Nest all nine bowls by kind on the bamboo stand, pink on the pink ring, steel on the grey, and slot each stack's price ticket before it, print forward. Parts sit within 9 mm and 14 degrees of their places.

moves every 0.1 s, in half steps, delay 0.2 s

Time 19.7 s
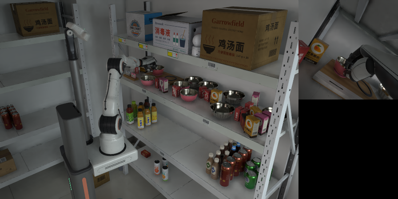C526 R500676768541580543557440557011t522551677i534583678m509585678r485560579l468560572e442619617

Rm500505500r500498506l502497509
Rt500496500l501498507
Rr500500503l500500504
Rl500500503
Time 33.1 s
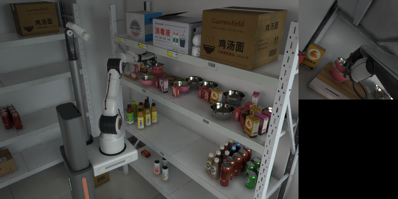C526 R500668769543582538560442556024t521544677i533589678m509589678r486559583l469557575e441621619

Rr500500505
Rr500500503l500500502
Rr500500503l500500502
Rr500500503l500500502
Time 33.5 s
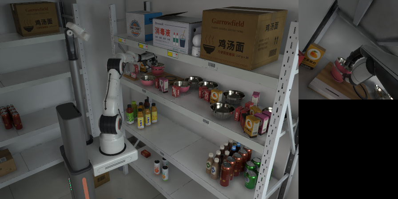C526 R500668769543582538560443556034t521539677i533594678m509594678r486558590l469556581e441621619

Rr500499502l501500502
Rr500499502l501500502
R499488494501500498500
R497472493503500495500l500499501
R493456486507498493500
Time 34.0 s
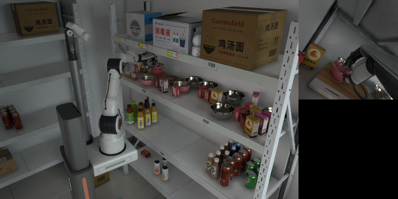C526 R500668769543582538560442556034t521539677i533594678m509594678r486557594l470556584e441620619

R488448475507498493500
R483450457506498494500
R476460438505498496500l501500500
R470472418505496496500
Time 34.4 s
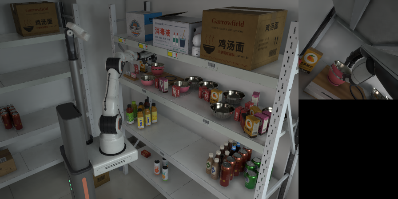C526 R498659766547578542556437554034t521539677i533594678m509594678r486557594l469555584e440616612

R466484403502494497500
R464496395501494498500
R465506393500494500500
R466516396499492502500
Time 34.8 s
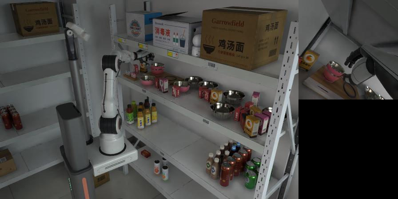C526 R492654748548574547551433553034t521539677i533594678m509594678r486557594l470555584e436607592

R469526395496492502500
R472536402496494502500
R474546413496496502500
R478554428495496504500
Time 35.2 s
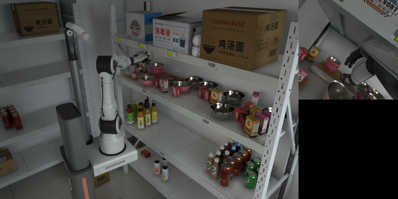C526 R484657726545573551548432556034t521539677i533594678m509594678r486557594l470555584e434604570

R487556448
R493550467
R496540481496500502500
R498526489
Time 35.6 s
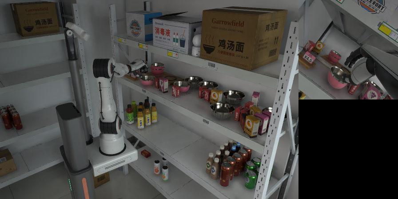C526 R480668713543574551547433558034t521539677i533594678m509594678r486557594l470555584e433604561

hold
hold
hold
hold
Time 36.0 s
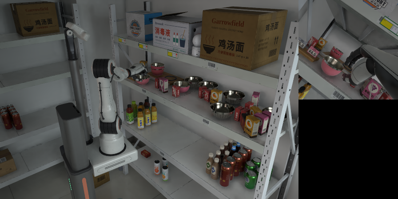C526 R479673711542575550547434559034t521539677i533594678m509594678r486557594l470555584e433604561

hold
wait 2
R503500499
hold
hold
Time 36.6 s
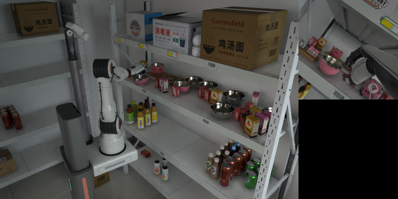C526 R479673711542576550547434559034t521539677i533594678m509594678r486557594l470555584e433604561

hold
R488498504
R474498514
R465500524
